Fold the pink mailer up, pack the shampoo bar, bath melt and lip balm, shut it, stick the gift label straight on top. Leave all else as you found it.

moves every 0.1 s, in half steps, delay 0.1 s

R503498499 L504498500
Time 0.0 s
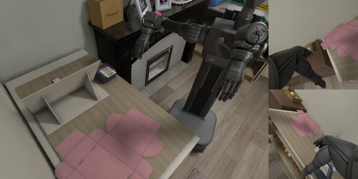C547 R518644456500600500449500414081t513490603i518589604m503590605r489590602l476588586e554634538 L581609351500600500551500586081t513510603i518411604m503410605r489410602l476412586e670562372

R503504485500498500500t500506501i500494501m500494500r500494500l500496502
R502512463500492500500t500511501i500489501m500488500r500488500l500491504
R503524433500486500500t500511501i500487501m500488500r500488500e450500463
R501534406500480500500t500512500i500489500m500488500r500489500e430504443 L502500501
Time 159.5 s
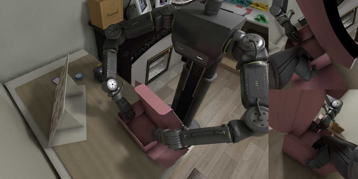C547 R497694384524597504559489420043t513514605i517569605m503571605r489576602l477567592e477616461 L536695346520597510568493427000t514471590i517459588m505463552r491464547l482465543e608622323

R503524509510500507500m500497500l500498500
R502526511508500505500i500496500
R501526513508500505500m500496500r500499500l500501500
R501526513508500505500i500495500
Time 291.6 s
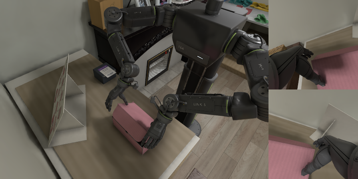C547 R482668375512597477407503464081t513493604i518586605m503586605r489586602l477584588e476593459 L517668335479597515548497588081t513507604i518414605m503414605r489414602l477415587e599590321

R513494487502462511500r500499500 L490494515489536498500l500502501e493488503
R514496485506458509500i500499500r500499500l500499500 L488496518491542496500i500501500e487482506
R515498484509454508500t500502500 L486498517490544493500l500501500
R513500487510460507500t500501500i500499500r500496500l500498501 L489500517494540491500t500497500i500502500m500501500r500502500
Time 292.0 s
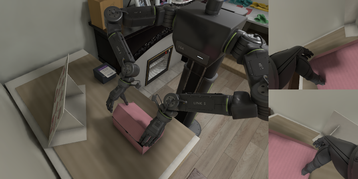C547 R483668373511598481415499447078t513494605i518584605m503585605r489585602l477584588e476591458 L515667337483598513563501577078t513506604i518415605m503415605r489415602l477417588e598588321

R512502493512470500500t500508502i500495501m500498500r500494500l500496502e505480482 L494502513499530487500t500490501i500505501m500503500l500501501e487490506
R511504498513482494500 L499504509504518486500t500496500i500505500m500505500r500503500l500503502e491498503
R509506501511492490500i500496501m500497500r500496500l500496502 L503506507508510488500t500492502i500503501m500502501r500505500l500505502e491500503
R506508502508496491500 L504506505508504491500t500494501
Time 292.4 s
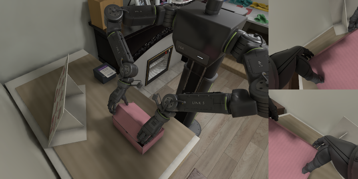C547 R485668372513599489424503435071t512498606i518580606m503583605r489579602l477580589e477588456 L514668339491599515574497567069t513501605i517420606m503418605r489418602l477418589e596586322

R505508503508498491500r500499500 L504508505507502493500t500492500i500503500m500503500r500506500l500504502e497506501
R505508503507500493500i500498500 L504508505507500493500t500494500e494510501
R505510503508500491500 L504510505507500490500
R503510502508500491500t500502500 L503512502507500490500t500495500i500503500m500502500r500502500l500502501
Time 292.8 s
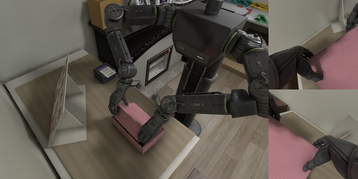C547 R486669373518598494425510434067t512501606i518579606m503581605r489578602l477579590e477587455 L515669339496598519575491565062t513495605i517422606m503421605r489424602l477423591e596587322

R502514501508500491500 L502514501508500488500i500503500m500503500r500502500
R500514500508500491500 L502516501508500491500i500504500r500502500l500502500
R500512500509500494500t500501500i500499500m500499500r500499500 L502514501507500493500t500497500i500505500m500503500r500503500l500502500
R502510501 L502512501506500494500t500496500i500505500m500504500r500503500l500502500
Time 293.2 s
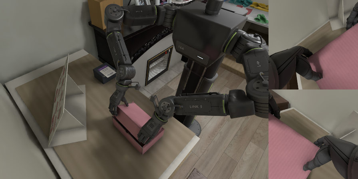C547 R486671373523597498426516435065t513503606i518578606m503581605r489578602l477579590e478588453 L515671339501597523574484565057t513492605i518424605m503422605r489426602l477425592e594587322

R502504501504500498500i500499500l500499500 L502508501502500497500
Rt500502500 Lm500502500l500501500
Lt499497500
Rm500499500r500499500
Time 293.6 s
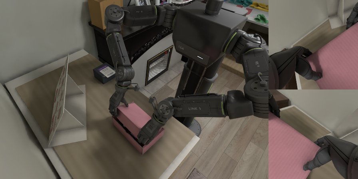C547 R486672373525597501426519435063t513504606i518577606m503581605r489577602l477577590e478588453 L515672339504597525574481565054t513491605i518426605m503424605r489429602l477427592e594587323

R502500501i500499500
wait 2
Rl500499501
Rm500499500
hold
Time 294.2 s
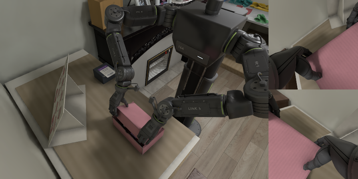C547 R486672373525597501426519435062t513504606i518577606m503580605r490576602l477578591e478588453 L515672339504597525574481565054t513491605i518426605m503424605r489429602l477427592e594587323

Rr500499500
Rt500502500
hold
Ri500499500
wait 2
R501498503 L501500503
Li500502500
R501504503501502498500 L499506502500500500500t500499500i500501500
R497512501502502497500 L497514501502502497500
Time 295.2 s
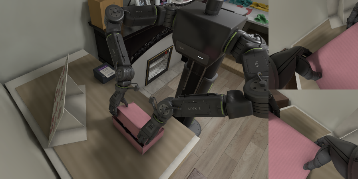C547 R486672373525597501426519435060t513505606i518576606m503579605r490575602l477577591e478588453 L515672340504597525574481565053t513491605i518426605m503424605r489429602l477427592e593587323

R497518498503502495500 L496518500503502495500
R497518498506500494500m500499500 L497520498503500495500
R498514499r500499500 L498514499502500497500i500501500
hold
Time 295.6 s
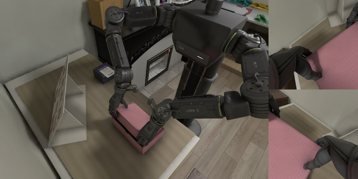C547 R485675373528596503426523436060t513505606i518576606m503578605r490575602l477577591e478589451 L514675339507596527574477564053t513491605i518426605m503425605r489429602l477427592e592589323

Ri500499500 L501504503
Rt500501499 L501502503500500500500
hold
Ri500498500l500499500
Rt500503500i500497500m500498500r500498500l500498501
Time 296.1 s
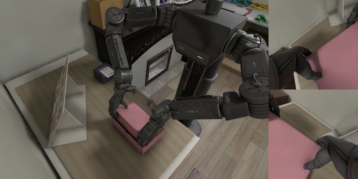C547 R485675373528596504427524436060t513505605i518576606m503578605r490575602l477576591e478590451 L514675339507596527573476564054t513491605i518425605m503425605r489429602l477427592e591589324

Rt500504500i500496500m500497500r500497500l500497500 Lt501500500m500499500r500499500
R500504500501500498500 L500506500501500498500
R497510498t500504500i500496500m500498500r500498500 L498512499t500501500i500500501l500499500
R495512497494498506500t500504500m500498500l500499500 L495514497496500507500t500502500i500498500r500499500l500498500
